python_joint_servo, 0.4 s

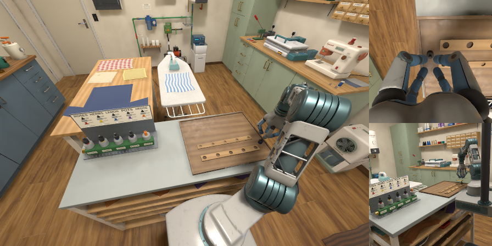R joints 73 -29 22 98 -1 60 -86, 401 -429 99, 1 0 -100, 73 69 1, 27, tips 0 -23 157, 23 0 158, 0 23 157, -23 0 157. Torso joints 590. Base. Head -13 46. Camera 18 145 704, 68 -16 -72, -23 -97 0
arm.servo_j([1.266, -0.511, 0.378, 1.714, -0.014, 1.048, -1.500])
arm.gripper.move(0.027)
arm.move_thumb(0.000, -0.023, 0.157)
arm.move_index(0.023, 0.000, 0.158)
arm.move_middle(0.000, 0.023, 0.157)
arm.move_ring(-0.023, 0.000, 0.157)
torso.move(0.590)
base.move(0.000, 0.000, 0.000)
head.move(-0.228, 0.799)

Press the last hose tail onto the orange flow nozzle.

arm.servo_j([1.263, -0.509, 0.412, 1.723, -0.013, 1.006, -1.500])
arm.move_thumb(0.000, -0.022, 0.157)
arm.move_index(0.023, 0.000, 0.157)
arm.move_middle(0.000, 0.022, 0.157)
